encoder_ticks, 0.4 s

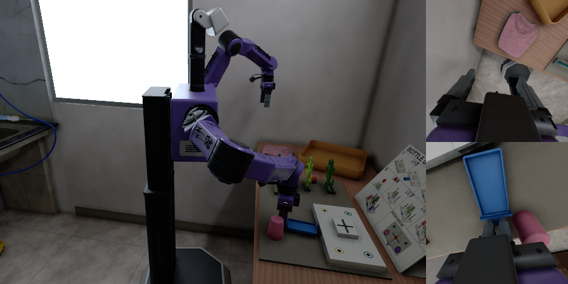R joints 124 79 33 130 -78 -81 91, 365 -314 31, 0 0 -100, -32 -95 0, 13. L joints 159 -15 -38 108 49 -79 -23, 428 402 292, 0 0 -100, 0 -100 0, 94. Torso joints 755. Base. Camera 71 -1102 639, 4 93 -37, 100 -3 3
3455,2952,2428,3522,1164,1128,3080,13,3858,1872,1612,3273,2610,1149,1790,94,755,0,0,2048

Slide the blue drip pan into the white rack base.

3448,2930,2432,3501,1171,1146,3067,8,3858,1872,1612,3273,2610,1149,1790,94,755,0,0,2048
